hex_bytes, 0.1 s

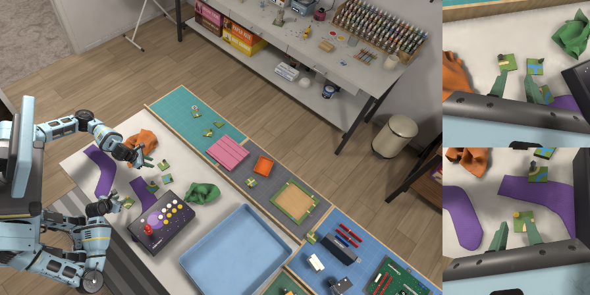R -447 1552 705, 28 75 60, 91 0 -42, 35. L -310 1523 919, 63 76 17, 26 0 -97, 36. Base. Camera 1624, 5 83 56, 100 -5 0

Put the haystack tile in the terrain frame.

7F07FD89D7E5802820AF7800800800800800800AD4800800800
